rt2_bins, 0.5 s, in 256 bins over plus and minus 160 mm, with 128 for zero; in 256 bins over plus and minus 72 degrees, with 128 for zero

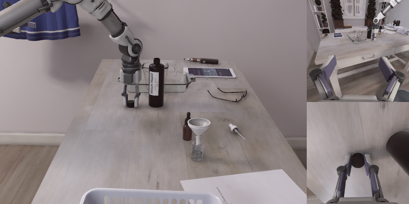R 629 -306 898, -1 0 -100, 65 -76 0, 29. L 507 361 1088, 48 -88 -7, -88 -48 -2, 96. Camera -125 -1372 1452, 58 71 -39, 78 -63 1

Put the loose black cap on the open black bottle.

0 128 127 172 128 128 128 255 128 128 128 128 128 128 0
